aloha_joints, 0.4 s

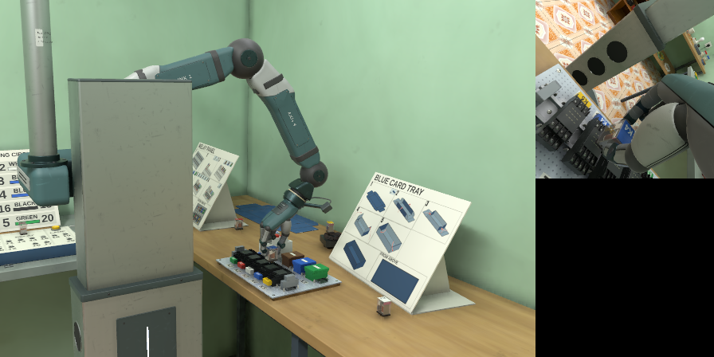R joints 103 64 89 66 162, -37 -390 89, 20 0 -98, -2 100 0, 11, tips 16 29 124, 15 66 125, 6 45 63. Torso joints 792. Base. Camera -1225 361 556, 84 -52 -19, -52 -85 2
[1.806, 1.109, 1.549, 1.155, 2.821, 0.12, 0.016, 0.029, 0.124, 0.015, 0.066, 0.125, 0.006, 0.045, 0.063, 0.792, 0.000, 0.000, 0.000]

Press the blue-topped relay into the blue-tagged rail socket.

[1.805, 1.138, 1.532, 1.143, 2.823, 0.00, 0.017, 0.050, 0.117, 0.019, 0.044, 0.117, 0.006, 0.045, 0.063, 0.792, 0.000, 0.000, 0.000]
